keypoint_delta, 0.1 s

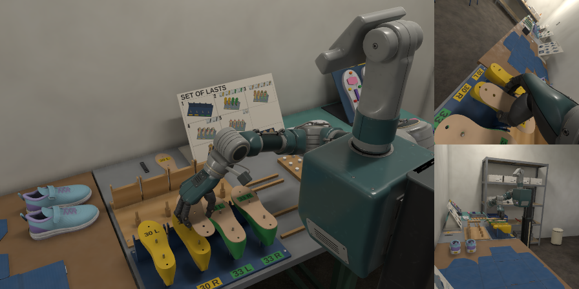R -71 721 778, -3 100 5, -89 -1 -45, 44, tips 15 16 124, 23 75 125, 6 75 125, -10 42 56, -22 42 51. Base. Camera 880, -1 53 85, 100 3 0

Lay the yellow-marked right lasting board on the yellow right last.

R487518483486499496512500509t501512498i499494499m500493498r500500500l501500501 B500500500
